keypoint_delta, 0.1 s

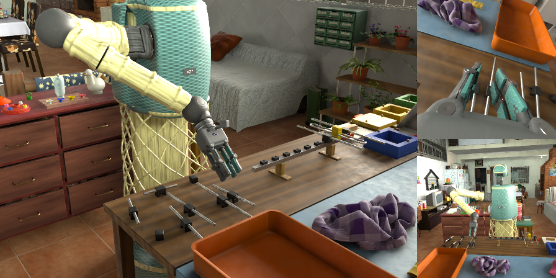R 62 599 1248, 46 65 -60, -79 0 -61, 31. Base. Camera 706, 0 37 93, 100 0 0

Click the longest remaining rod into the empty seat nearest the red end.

R484511486498501499498501499 B500500500
